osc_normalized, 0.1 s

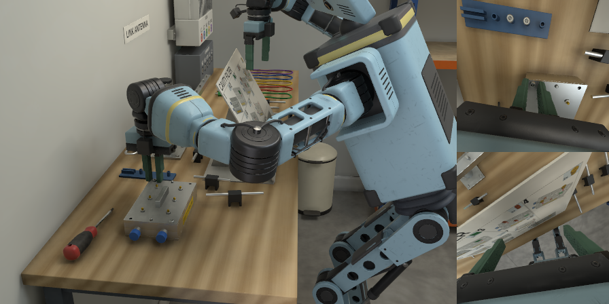R 379 52 1134, 0 0 -100, 0 -100 0, 110. L 467 494 936, 0 -1 -100, -99 -16 1, 18. Base. Camera -149 1353 1468, 40 -82 -41, -90 -43 -1

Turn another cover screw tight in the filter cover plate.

[0.000, 0.000, 0.000, 0.000, 0.000, 0.000, -1.00, 0.000, 0.000, 0.000, -0.006, 0.007, 0.359, 0.68, 0.000, 0.000, 0.000]
